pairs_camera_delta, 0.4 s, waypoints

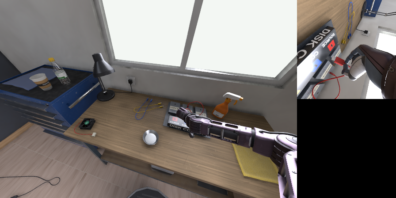R 234 98 657, 53 -2 85, -81 -30 50, 0, tips 13 30 91, 16 44 92, 5 38 53, -9 36 48, -18 35 43. Base. Head 11 42. Camera 639, 0 -74 -67

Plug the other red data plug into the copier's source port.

position x=+18 y=-1 z=+0 rotation rx=+0.3 ry=-1.1 rz=-0.8 thumb thumb_x=+2 thumb_y=+7 thumb_z=-3 index index_x=+1 index_y=-6 index_z=-3 middle middle_x=+0 middle_y=+0 middle_z=+1 ring ring_x=+0 ring_y=+0 ring_z=+0 little little_x=+0 little_y=+0 little_z=+0 | base forward=+1 left=+28 turn_left=-1.2
